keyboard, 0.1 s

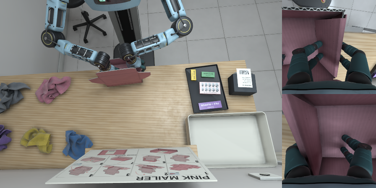R -278 974 401, -4 100 -1, 99 4 10, 68, tips 19 -45 131, 19 39 131, -19 40 131, -19 -45 131. L -100 945 430, 17 98 1, 98 -17 10, 33, tips 19 26 131, 19 -23 130, -19 -24 131, -19 26 130. Base. Camera 1793, -8 96 27, 100 9 0

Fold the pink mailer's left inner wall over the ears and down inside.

L> d1 f2 j1 x11 thumb 0 -1 0 index 0 2 0 middle 0 1 0 ring 0 -1 0
